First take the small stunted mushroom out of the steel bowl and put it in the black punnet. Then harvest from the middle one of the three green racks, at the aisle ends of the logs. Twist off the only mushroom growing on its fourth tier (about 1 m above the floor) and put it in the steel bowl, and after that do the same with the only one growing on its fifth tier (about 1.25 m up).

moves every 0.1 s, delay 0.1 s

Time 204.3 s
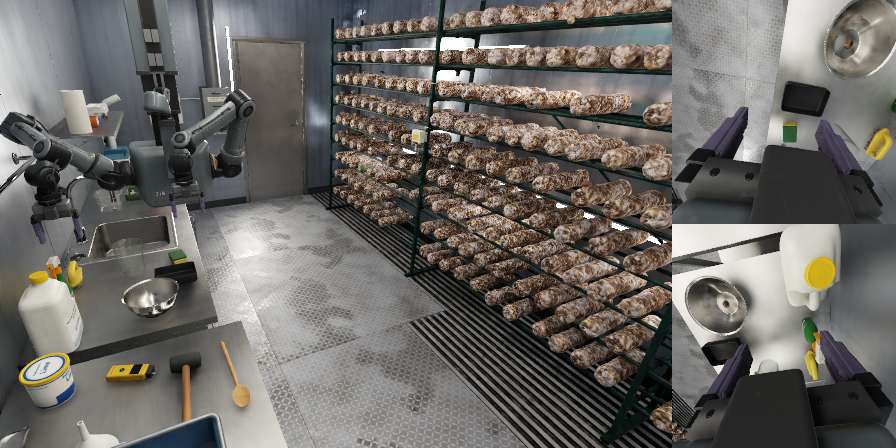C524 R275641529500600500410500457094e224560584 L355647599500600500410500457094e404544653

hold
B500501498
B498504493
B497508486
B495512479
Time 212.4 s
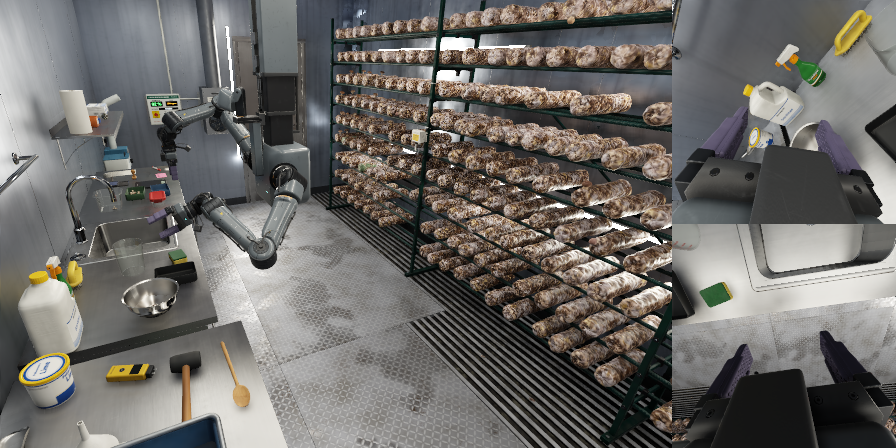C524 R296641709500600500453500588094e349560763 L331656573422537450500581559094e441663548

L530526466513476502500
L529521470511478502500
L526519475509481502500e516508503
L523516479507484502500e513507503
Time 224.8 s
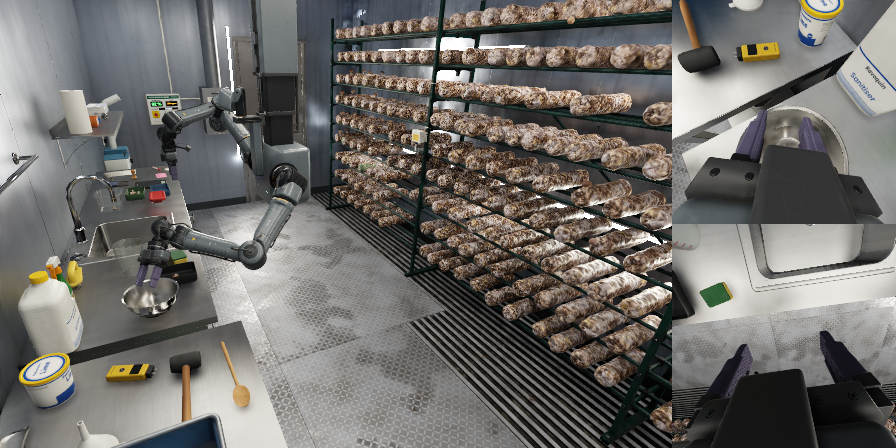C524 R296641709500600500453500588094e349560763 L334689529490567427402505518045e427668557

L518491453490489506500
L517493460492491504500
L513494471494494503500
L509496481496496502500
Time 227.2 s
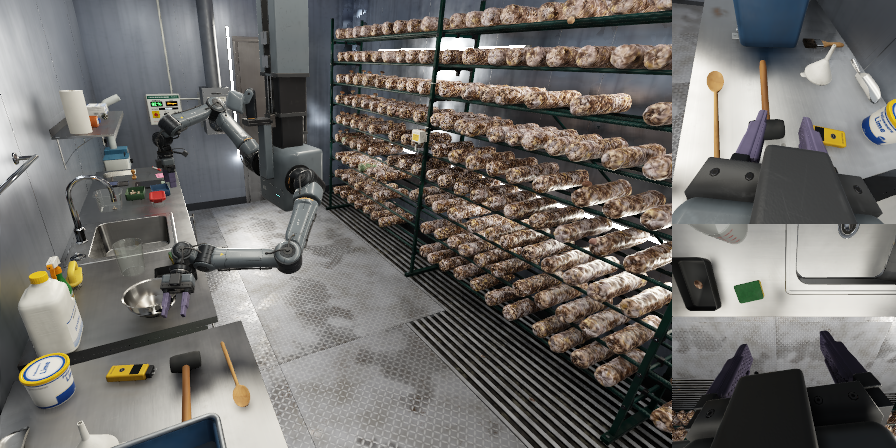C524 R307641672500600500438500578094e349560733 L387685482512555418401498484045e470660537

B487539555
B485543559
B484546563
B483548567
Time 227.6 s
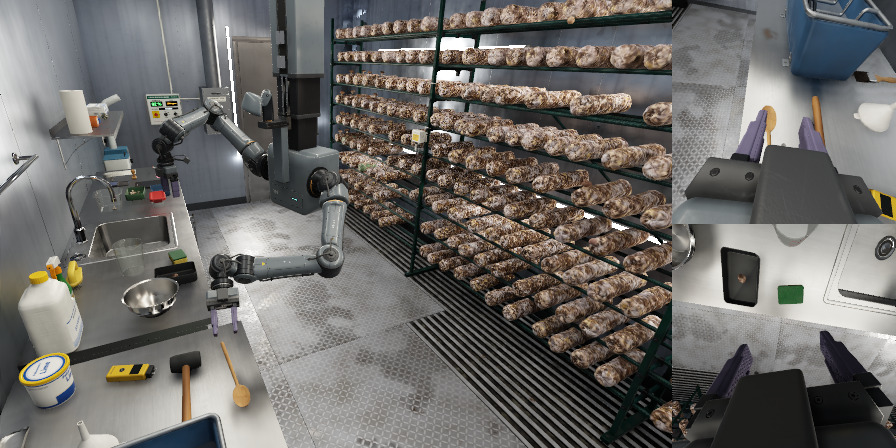C524 R325641635500600500425500566094e355560703 L438685463527555421406498466045e510660532

B482551571
B481553574
B480555576
B479556579
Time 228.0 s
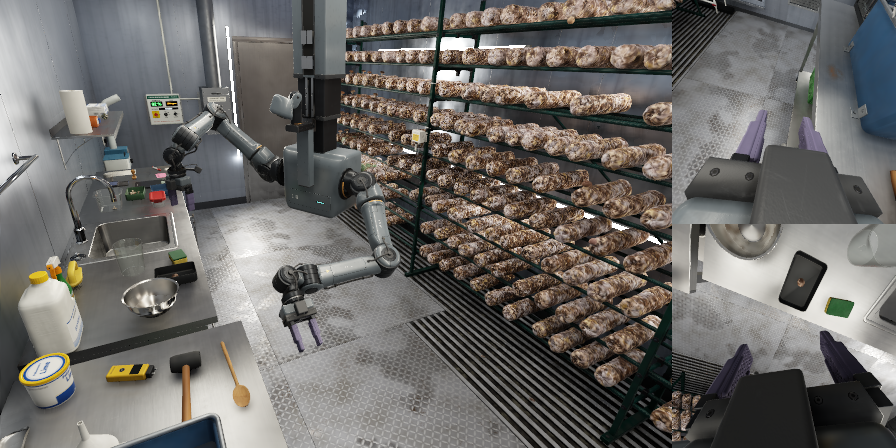C524 R356641595500600500412500547094e370560668 L505685453544555429416498446045e560661536

B479558581
L501501500500500499500 B479558582
B478559582
B478560584
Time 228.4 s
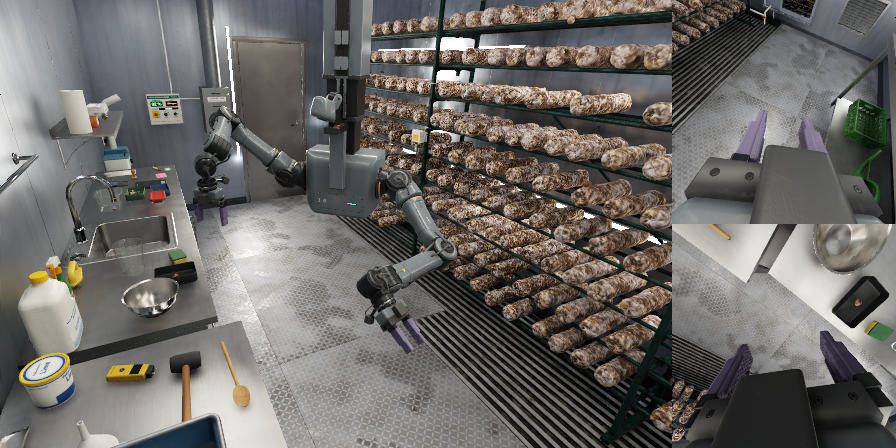C524 R401641560500600500403500524094e396560634 L581685459561555443432498427045e612660554

B478560584
L500500501 B478560583
B478559582
B478558582
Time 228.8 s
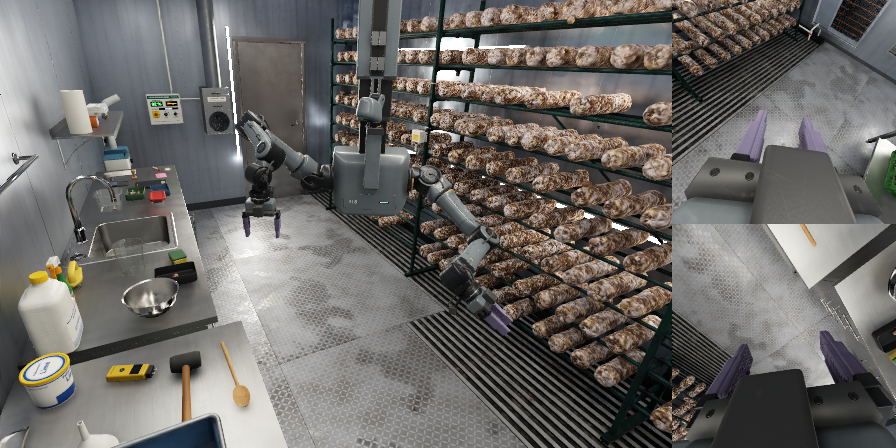C524 R454641537500600500400500498094e430560608 L654685486573555460453498412045e660660585

B479557581
B480556578
B481555575
B481553572
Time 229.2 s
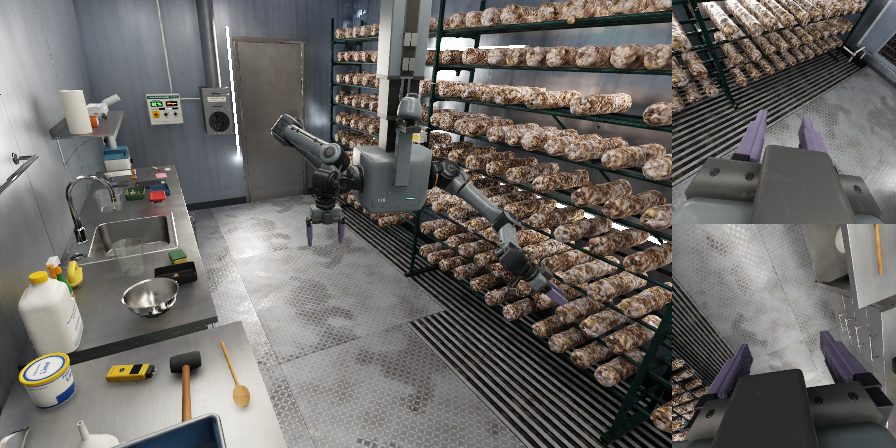C524 R508641528500600500403500474094e468560591 L714685527581555479476498403045e696660625

B482550570
B483547567
B485545562
B486542558
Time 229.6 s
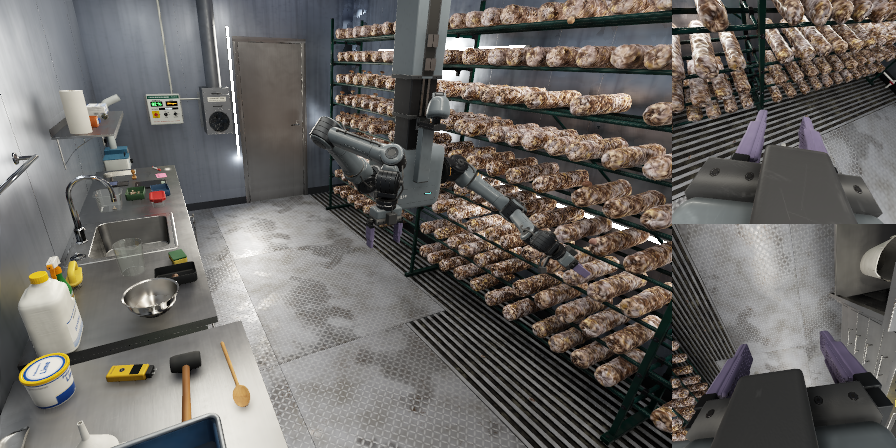C524 R554641531500600500411500455094e502560585 L756685573583555496496498400045e718660665

B487539554
B488535549
B489532544
B491528539
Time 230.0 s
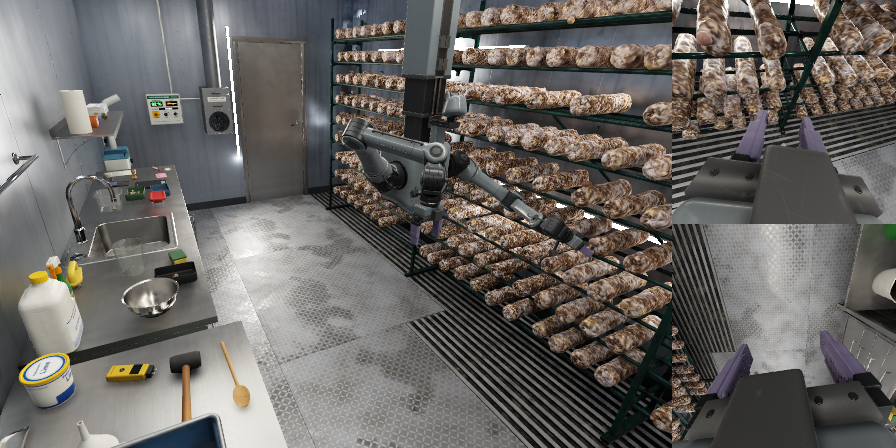C524 R588641540500600500419500441094e528560585 L781685612583555509512498401045e729660697

B493524533
B494520528
B495516522
B496512516
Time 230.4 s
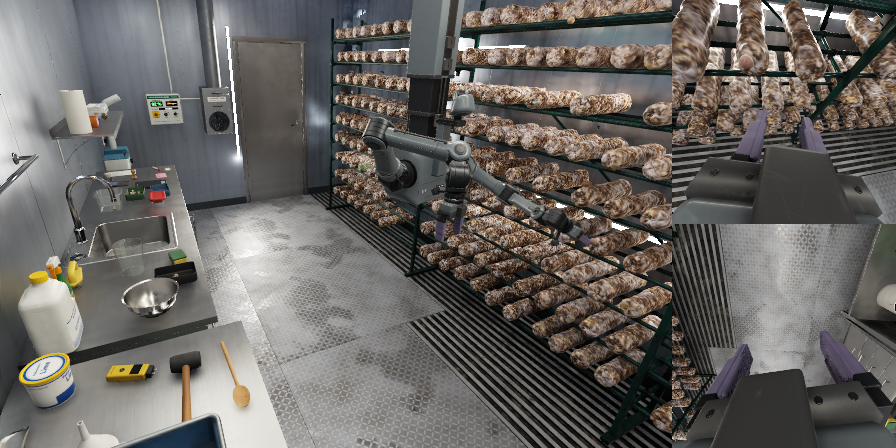C524 R607641547500600500425500434094e543560586 L792685636582555516521498402045e733660716

B498508510
hold
hold
hold
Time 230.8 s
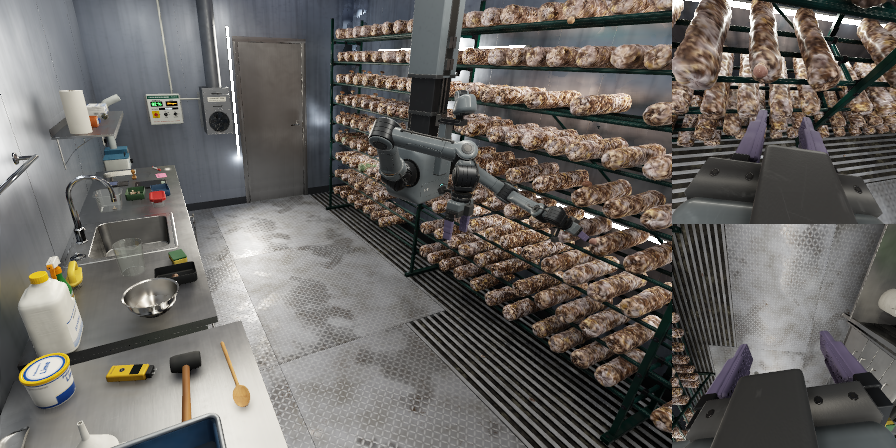C524 R610641549500600500426500433094e546560587 L794685641582555518522498403045e734660720

hold
hold
hold
hold
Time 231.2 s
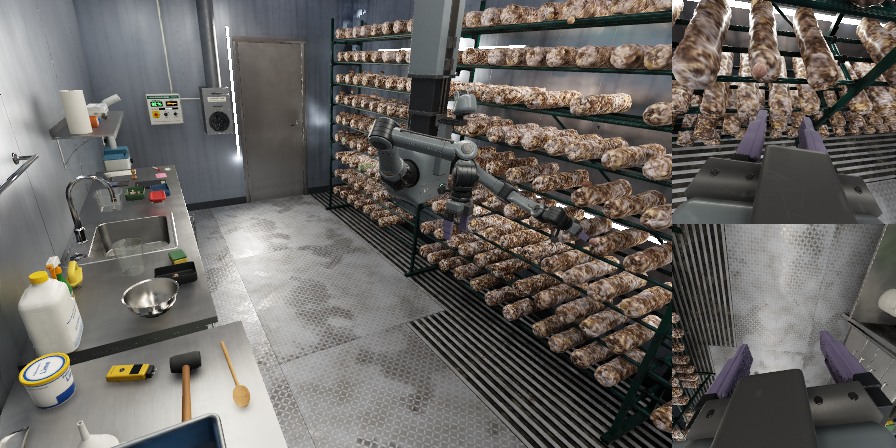C524 R610641549500600500426500433094e546560587 L794685641582555518523498403045e734660720

L502502502500499499507
L504504504500498497500
L507506506500497494500
L510508509501496492500
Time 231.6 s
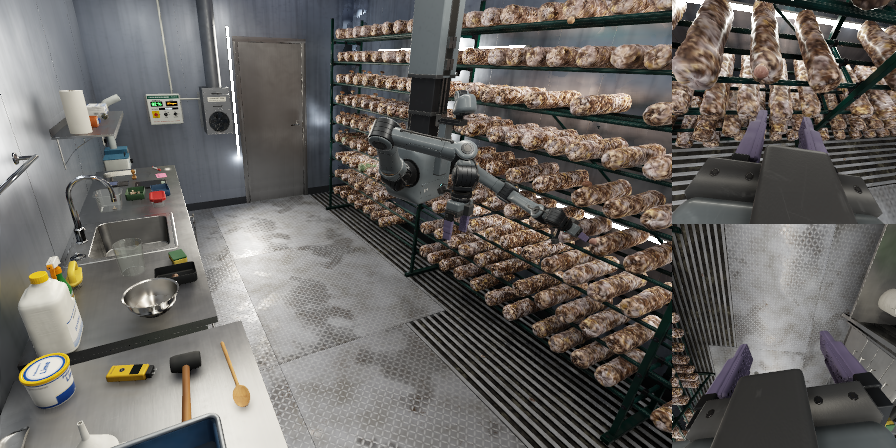C524 R610641549500600500426500433094e546560587 L796687643584551520525497403045e735658720

L514512513501495489500
L517515515501493487500
L518515516501492486500
L518515516501493486500
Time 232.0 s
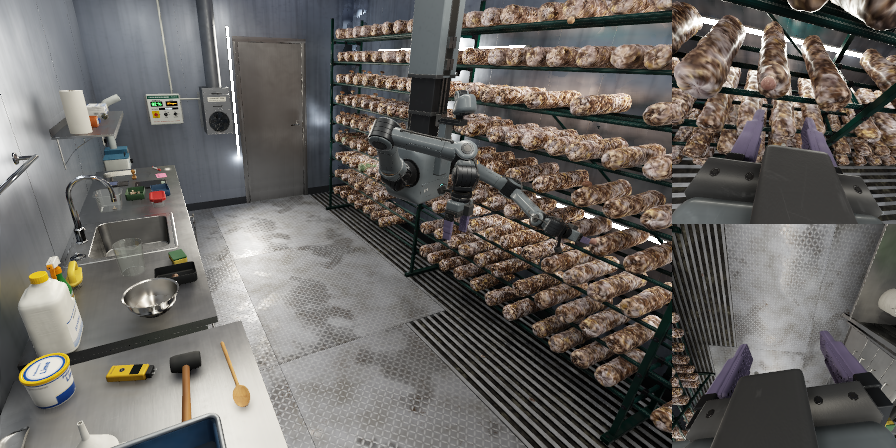C524 R610641549500600500426500433094e546560587 L803693649589534530534494406052e738652718

L517515517501493486500
L515515516501493486500
L513512513501494488500
L510509510501496491500
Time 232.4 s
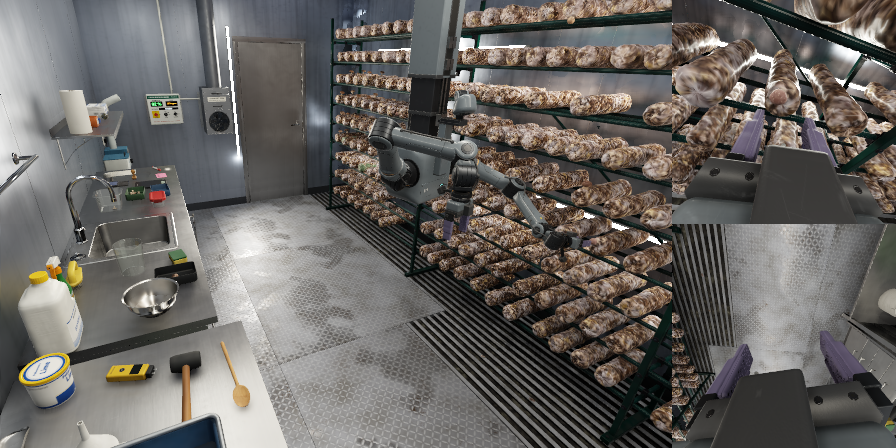C524 R610641549500600500426500433094e546560587 L810699656591514540541487410052e738651711

L507506507500497494500
L505504504500498496500
hold
L500501501
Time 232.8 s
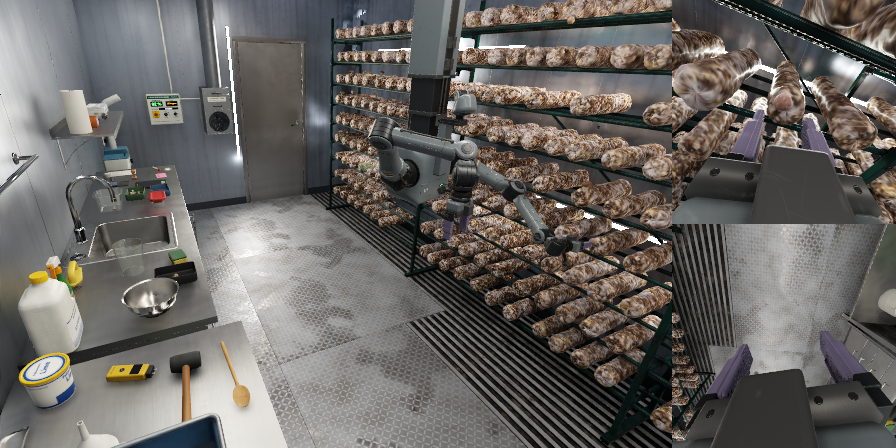C524 R610641549500600500426500433094e546560587 L812701658590508543543485411052e736652708

L500500501
hold
L501500500500500500497
L505501502499500500496
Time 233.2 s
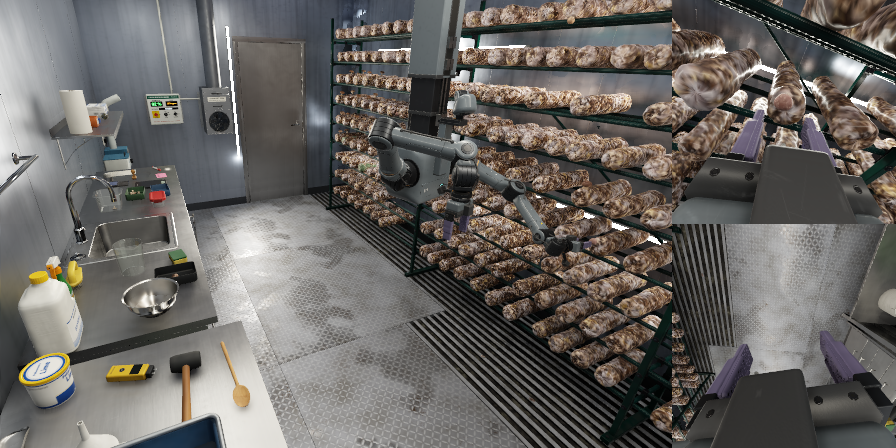C524 R610641549500600500426500433094e546560587 L812701658590508543543485411052e736652708

L510502504498499499500
L517503508497499499500
L523505511496500499500
L528505514496500498500
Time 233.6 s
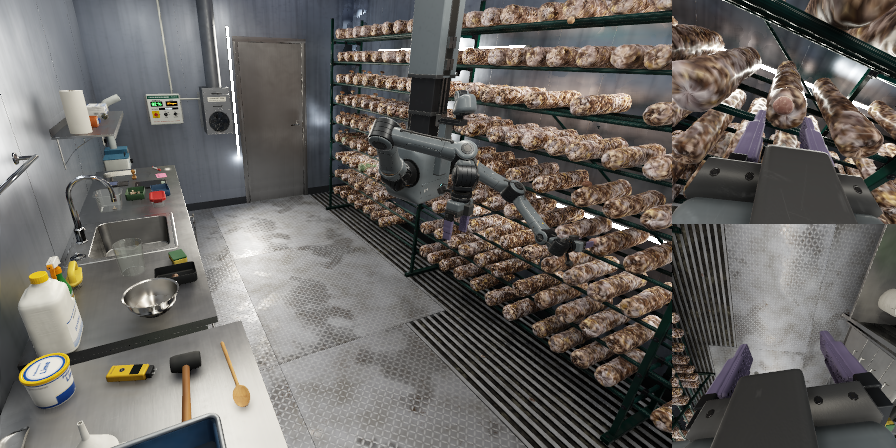C524 R610641549500600500426500433094e546560587 L820703662590508543544480412048e735654708

L529505513496500498500
L525504510497500499500
L519503508
L512502505
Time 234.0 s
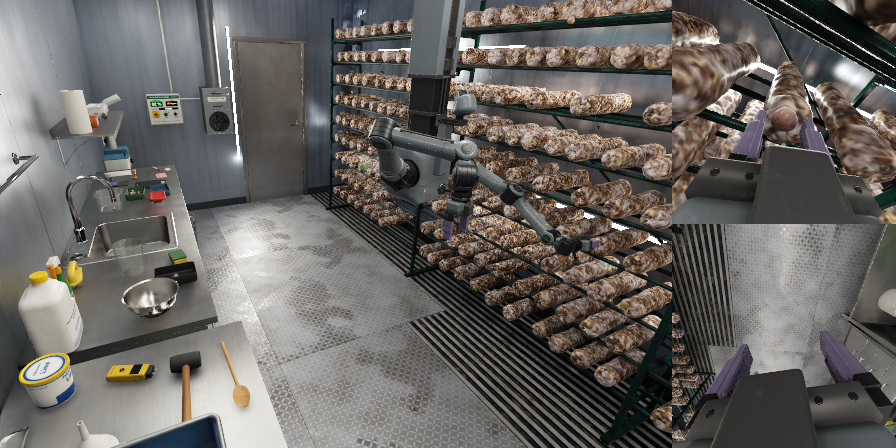C524 R610641549500600500426500433094e546560587 L831704667590508543544476413048e733657705

L506501503
L503500501
hold
L500500500
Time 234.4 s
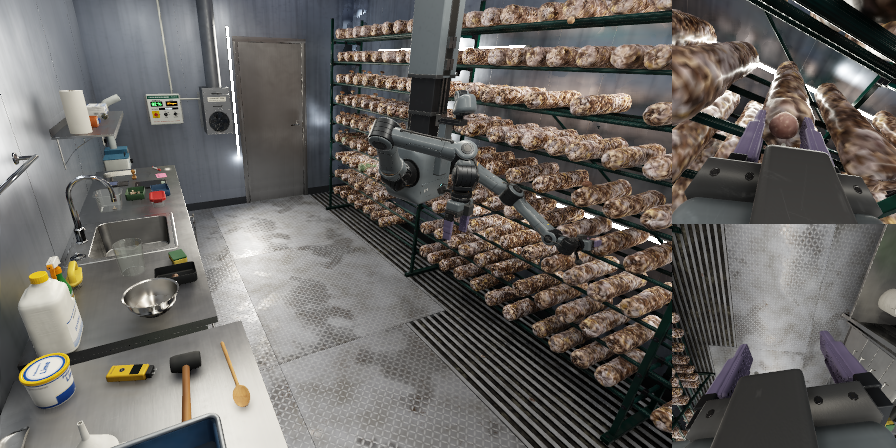C524 R610641549500600500426500433094e546560587 L832704668590508543544476413048e733657705

hold
L500500501500500500497
L500500500500500500496
L500500500
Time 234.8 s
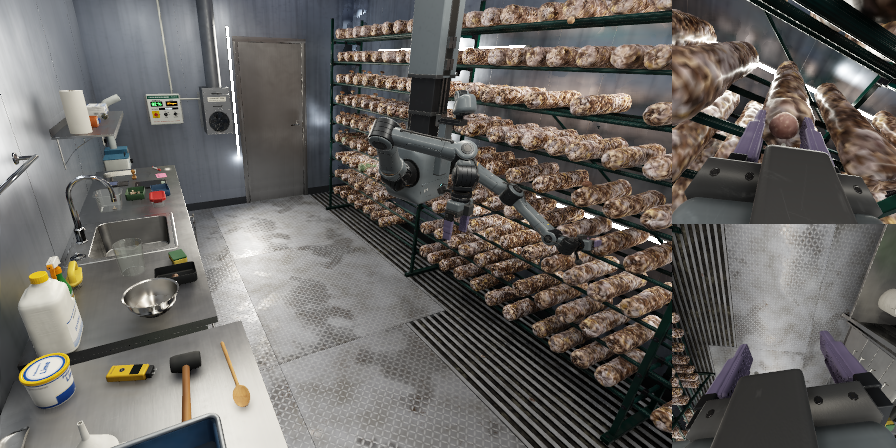C524 R610641549500600500426500433094e546560587 L832704668590508543544476413048e733657705

hold
L500500500500500500497
hold
L500500500500500500497
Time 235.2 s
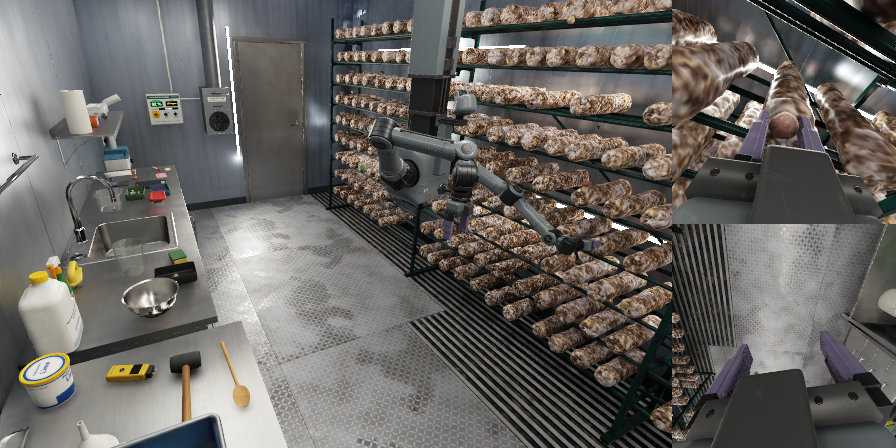C524 R610641549500600500426500433094e546560587 L832704668590508543544476413041e733657705

hold
L500500500500500500497
hold
L500500501500500500497
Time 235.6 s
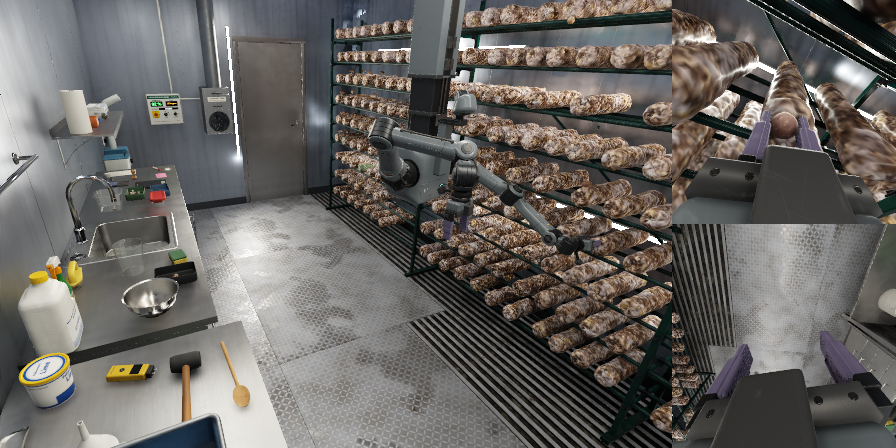C524 R610641549500600500426500433094e546560587 L832704668590508543544476413036e733657705

hold
hold
L500500500
L500500500501500500497
